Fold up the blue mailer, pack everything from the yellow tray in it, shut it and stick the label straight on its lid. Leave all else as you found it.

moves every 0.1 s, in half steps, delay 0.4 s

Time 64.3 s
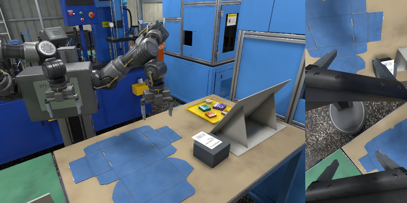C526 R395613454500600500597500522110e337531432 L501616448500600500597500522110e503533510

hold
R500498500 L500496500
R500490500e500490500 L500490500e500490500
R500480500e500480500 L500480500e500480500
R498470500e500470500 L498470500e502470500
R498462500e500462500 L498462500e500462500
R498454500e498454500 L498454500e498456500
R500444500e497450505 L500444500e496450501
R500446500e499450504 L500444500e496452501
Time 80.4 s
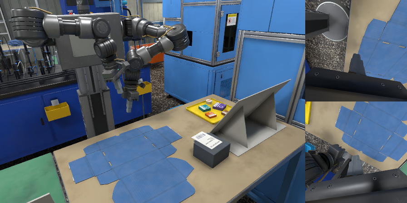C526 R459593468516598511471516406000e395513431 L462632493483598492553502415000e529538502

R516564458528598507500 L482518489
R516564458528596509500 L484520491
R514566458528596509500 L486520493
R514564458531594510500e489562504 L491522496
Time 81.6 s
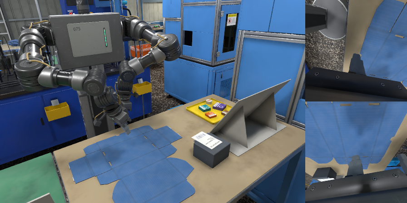C526 R468634442531593520436505577000e387555429 L452645487483598492553502415000e519548496

R500518500
hold
hold
L500500500
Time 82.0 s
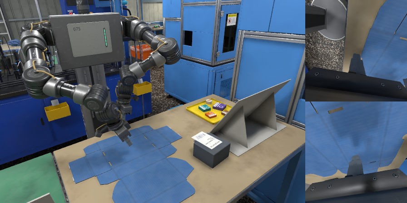C526 R469647440532592521448499585000e388564433 L452649487483598492553502415000e518553497

R500510500 L502508498
R500528500 L502524498
R498540502502498500500 L502532498
R498538502 L503530495
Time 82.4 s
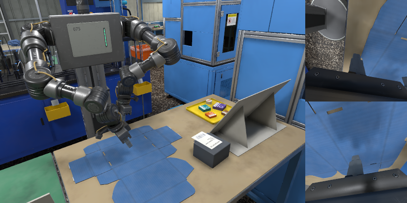C526 R469649440533592520447500585000e389566434 L452650488483598492553502415000e518553497

R500528502500500500500 L505520495e496508501
R500522500 L503512495
R500516500
hold
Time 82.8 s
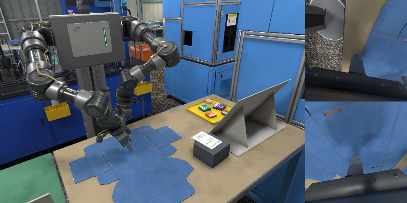C526 R468655440533592521447499585000e389568436 L452654487483598492553502415000e518556498

hold
hold
hold
hold
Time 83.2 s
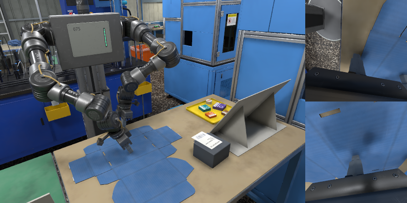C526 R469658440533592521447500585000e391570437 L452657486483598492553502415000e518558498

R498514500 L502508498
R500516500 L503514495
L503514495
L505508493
L508504490
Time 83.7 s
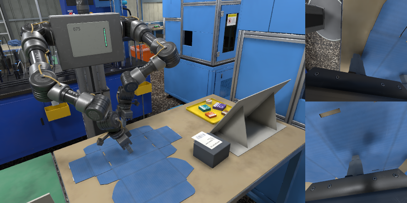C526 R469658440533592521447500585000e391570437 L452657486483598492553502415000e518558498

L509502486
L507500486
L506500489
L508496488
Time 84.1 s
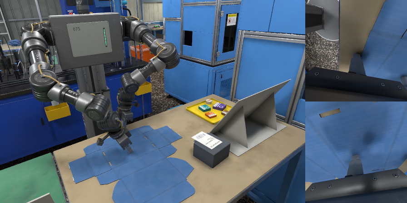C526 R469658440533592521447500585000e391570437 L453659486483598492553502415000e518559499

R498518500 L506492489498498498500
L506486489
L506482489
L507478486
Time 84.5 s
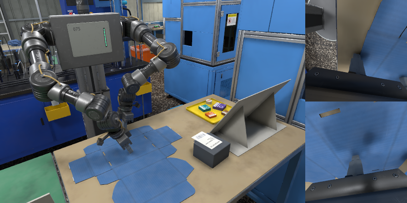C526 R469658440533592521447500585000e391570437 L453659485483598492553503415000e518559499

L507476484
L509472482
L510470480
L513468475
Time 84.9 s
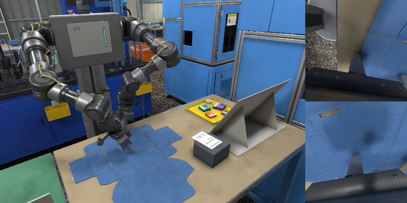C526 R469658440533592521447500585000e391570437 L454657484483598492553502415000e519557499

L515468473
L518470468
L520472465
L521478463e508470498
